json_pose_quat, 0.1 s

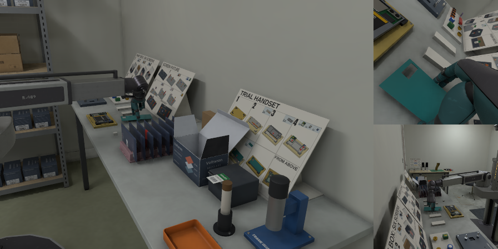R 633 468 819, 5 1 -100, -18 98 0, 72, tips 15 3 122, 24 89 123, 7 92 123, -8 30 73, -17 31 66. Base. Camera 645 -1088 1345, 16 92 -35, 99 -16 2
{"arm": {"position": [0.633, 0.468, 0.819], "rotation": [0.025, -0.089, 0.996, 0.001], "gripper": 0.072, "thumb": [0.015, 0.003, 0.122], "index": [0.024, 0.089, 0.123], "middle": [0.007, 0.092, 0.123], "ring": [-0.008, 0.030, 0.073], "little": [-0.017, 0.031, 0.066]}, "base": [0.000, 0.000, 0.000]}

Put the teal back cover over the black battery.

{"arm": {"position": [0.632, 0.468, 0.826], "rotation": [0.027, -0.087, 0.996, 0.003], "gripper": 0.057, "thumb": [0.015, 0.005, 0.122], "index": [0.023, 0.085, 0.123], "middle": [0.006, 0.091, 0.123]}}
